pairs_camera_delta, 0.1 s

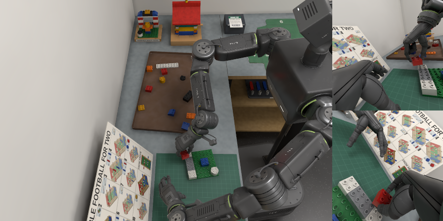R 76 182 1144, 5 60 80, -93 32 -19, 15, tips 13 20 104, 13 58 105, 6 38 53, -8 35 48, -18 34 44. L 37 301 1063, 24 5 97, 68 71 -21, 81, tips 13 10 103, 18 -89 104, 3 -90 105, -11 -90 102, -24 -88 86. Base. Camera 1093, -5 -61 -79

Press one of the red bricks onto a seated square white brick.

R: position x=+20 y=+41 z=-25 rotation rx=+0.2 ry=+5.9 rz=+8.7 grip=-15 thumb thumb_x=+3 thumb_y=+30 thumb_z=-11 index index_x=+5 index_y=-28 index_z=-12 middle middle_x=+0 middle_y=+0 middle_z=+0 ring ring_x=-1 ring_y=+1 ring_z=-1 little little_x=+0 little_y=+1 little_z=-1 | L: position x=+0 y=+0 z=+0 thumb thumb_x=+0 thumb_y=+0 thumb_z=+0 index index_x=+0 index_y=+0 index_z=+0 | base forward=+0 left=+0 turn_left=+0.0
